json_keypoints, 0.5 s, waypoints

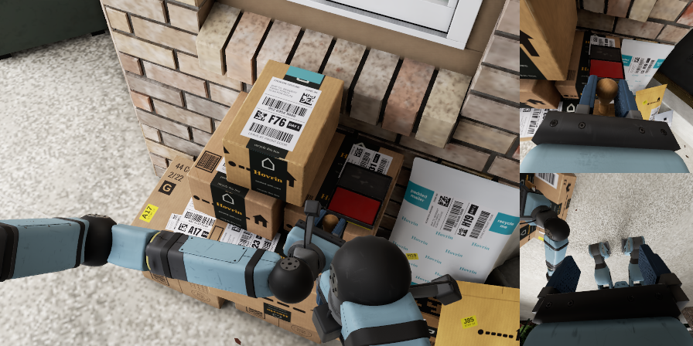R 563 19 1001, 0 0 -100, 0 -100 0, 94. L 685 292 736, 72 60 -36, 64 -77 0, 30. Camera 395 -155 1674, 18 54 -82, 94 -35 -2
{"right": {"points": [563.0, 19.2, 1120.8, 562.9, 76.3, 1000.8, 562.9, -37.7, 1000.8]}, "left": {"points": [599.1, 220.2, 778.3, 701.1, 273.1, 735.6, 669.0, 311.4, 735.7]}}

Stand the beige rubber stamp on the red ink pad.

{"right": {"points": [562.9, 19.2, 1120.9, 562.8, 76.2, 1000.9, 562.8, -37.8, 1000.9]}, "left": {"points": [604.0, 214.7, 788.2, 705.9, 267.7, 746.5, 677.1, 303.3, 746.5]}}
